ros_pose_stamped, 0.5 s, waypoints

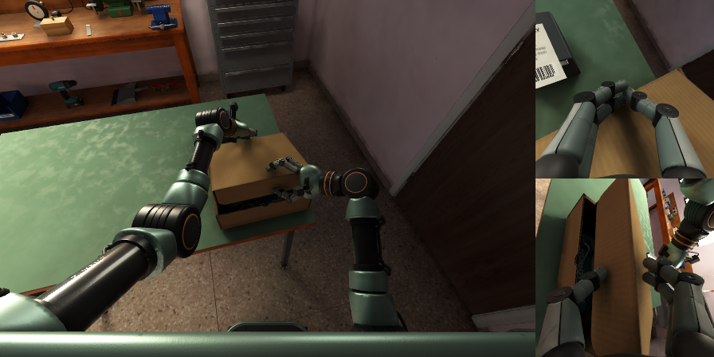R 518 -21 179, 40 80 -45, 59 15 79, 50, tips 0 -34 145, 12 33 147, -12 33 147. L 756 70 125, 58 -33 -75, -27 -94 20, 0, tips 0 6 145, 12 -4 147, -12 -4 146. Base. Head 0 54. Camera 125 0 733, 58 0 -81, 0 -100 0
right_pose: {position: {x: 0.5182, y: -0.0209, z: 0.1792}, orientation: {x: -0.388, y: -0.759, z: -0.523, w: 0.002}}
right_gripper: {position: 0.0497}
right_thumb: {thumb_x: 0.0000, thumb_y: -0.0341, thumb_z: 0.1455}
right_index: {index_x: 0.0115, index_y: 0.0328, index_z: 0.1466}
right_middle: {middle_x: -0.0115, middle_y: 0.0327, middle_z: 0.1467}
left_pose: {position: {x: 0.7558, y: 0.0704, z: 0.1248}, orientation: {x: 0.930, y: -0.094, z: 0.327, w: 0.142}}
left_gripper: {position: 0.0000}
left_thumb: {thumb_x: 0.0000, thumb_y: 0.0057, thumb_z: 0.1451}
left_index: {index_x: 0.0115, index_y: -0.0035, index_z: 0.1465}
left_middle: {middle_x: -0.0115, middle_y: -0.0036, middle_z: 0.1463}
base: {forward: 0.0000, left: 0.0000, turn_left: 0.000}
head: {pan: 0.001, tilt: 0.949}

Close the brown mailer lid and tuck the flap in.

right_pose: {position: {x: 0.5166, y: -0.0210, z: 0.1700}, orientation: {x: -0.381, y: -0.756, z: -0.532, w: -0.006}}
right_gripper: {position: 0.0486}
right_thumb: {thumb_x: 0.0000, thumb_y: -0.0322, thumb_z: 0.1455}
right_index: {index_x: 0.0115, index_y: 0.0330, index_z: 0.1466}
right_middle: {middle_x: -0.0115, middle_y: 0.0332, middle_z: 0.1467}
left_pose: {position: {x: 0.7514, y: 0.0696, z: 0.1148}, orientation: {x: 0.934, y: -0.100, z: 0.317, w: 0.133}}
left_thumb: {thumb_x: 0.0000, thumb_y: 0.0034, thumb_z: 0.1444}
left_index: {index_x: 0.0115, index_y: -0.0016, index_z: 0.1460}
left_middle: {middle_x: -0.0115, middle_y: -0.0019, middle_z: 0.1460}
